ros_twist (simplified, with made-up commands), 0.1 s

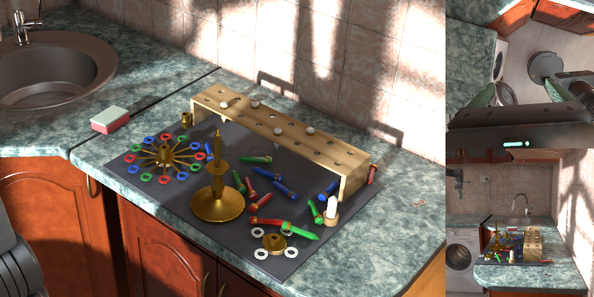R 297 380 325, 0 0 -100, 0 -100 0, 110. Base. Camera -451 -622 996, 74 30 -60, 38 -92 0

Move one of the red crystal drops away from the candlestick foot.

twist: {linear: {x: 0.003, y: -0.003, z: 0.000}, angular: {x: 0.00, y: 0.00, z: 0.00}}
gripper: {position: 0.110}
cmd_vel: {linear: {x: 0.128, y: -0.250}, angular: {z: 0.00}}
